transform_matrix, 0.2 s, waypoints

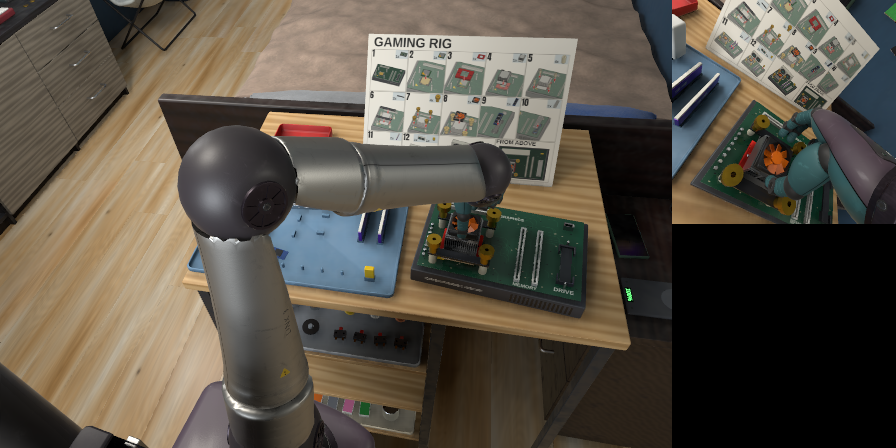R 512 -160 127, 0 0 -100, 100 0 0, 59, tips 15 9 124, 24 83 125, 6 83 125, -10 42 63, -22 40 56. Base. Camera -109 -193 774, 62 28 -73, 33 -94 -8
matrix: -0.002 1.000 0.004 0.512 1.000 0.002 0.000 -0.160 0.000 0.004 -1.000 0.127; gripper: 0.059; thumb: 0.015 0.009 0.124; index: 0.024 0.083 0.125; middle: 0.006 0.083 0.125; ring: -0.010 0.042 0.063; little: -0.022 0.040 0.056
base: 0.000 0.000 0.000

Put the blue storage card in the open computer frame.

matrix: -0.002 1.000 0.003 0.512 1.000 0.002 0.001 -0.159 0.001 0.003 -1.000 0.138; gripper: 0.058; thumb: 0.015 0.010 0.124; index: 0.024 0.084 0.125; middle: 0.006 0.084 0.125; ring: -0.010 0.042 0.064; little: -0.021 0.040 0.058
